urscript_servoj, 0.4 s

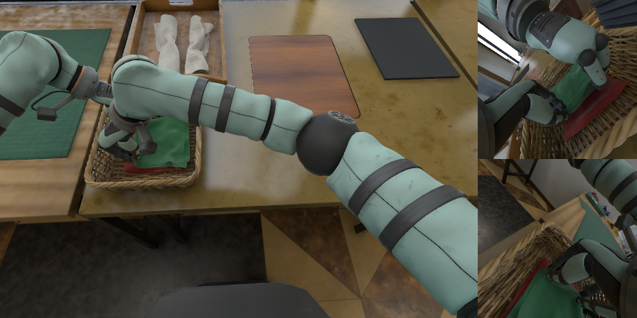R joints 85 3 -57 70 92 -81 8, 461 206 47, 0 -9 -100, -1 100 -9, 0, tips 12 31 105, 18 42 105, 3 43 105. L joints 56 56 -32 87 129 -91 -33, 548 206 47, 0 -8 -100, -1 100 -8, 0, tips 14 -30 105, 19 -42 106, 4 -42 105. Torso joints 144. Base. Head -3 46. Camera 206 -2 484, 48 -4 -88, -5 -100 2
servoj([1.4899, 0.0608, -0.9988, 1.2298, 1.6027, -1.4167, 0.1478]) # right
rq_move(255) # right
set_thumb([0.012, 0.031, 0.105]) # right
set_index([0.018, 0.042, 0.105]) # right
set_middle([0.003, 0.043, 0.105]) # right
servoj([0.9800, 0.9736, -0.5577, 1.5187, 2.2501, -1.5929, -0.5764]) # left
rq_move(255) # left
set_thumb([0.014, -0.030, 0.105]) # left
set_index([0.019, -0.042, 0.106]) # left
set_middle([0.004, -0.042, 0.105]) # left
set_torso([0.144])
set_base([0.000, 0.000, 0.0000])
set_head([-0.0518, 0.8007])

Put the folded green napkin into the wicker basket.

servoj([1.4602, 0.0479, -0.9893, 1.2211, 1.5668, -1.3595, 0.1067]) # right
set_thumb([0.014, 0.047, 0.099]) # right
set_index([0.016, 0.033, 0.101]) # right
set_middle([0.004, 0.038, 0.103]) # right
servoj([0.9854, 0.9833, -0.5751, 1.5160, 2.2256, -1.6068, -0.5689]) # left
set_thumb([0.014, -0.047, 0.099]) # left
set_index([0.017, -0.033, 0.101]) # left
set_middle([0.004, -0.038, 0.103]) # left
set_base([0.000, 0.000, 0.0002])
